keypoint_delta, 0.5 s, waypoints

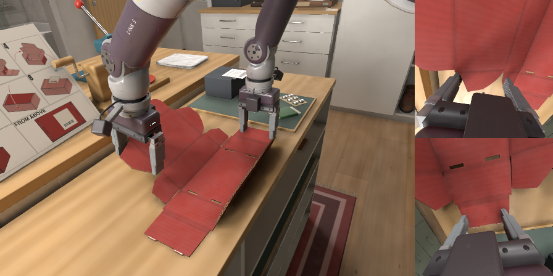R 112 393 648, 0 100 0, -85 0 53, 75. L -173 337 472, -12 99 7, 84 15 -53, 94. Base. Camera 407, -4 53 84, 100 7 0

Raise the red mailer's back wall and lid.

R502506500503500497496500503 L551450470498501500498499500 B500500500
